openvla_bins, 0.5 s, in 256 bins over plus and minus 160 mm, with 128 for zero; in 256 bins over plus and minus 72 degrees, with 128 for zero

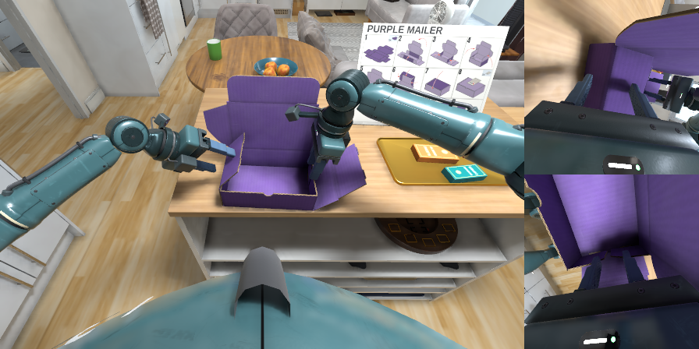R 126 -18 591, -13 64 76, 4 -76 65, 39. L -102 -34 584, 68 19 70, 70 -45 -56, 67. Base. Head 0 49. Camera 1366, 0 -66 -75

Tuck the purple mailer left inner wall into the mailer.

128 128 128 128 128 128 92 145 138 145 143 85 158 117 128 128 128 128 128
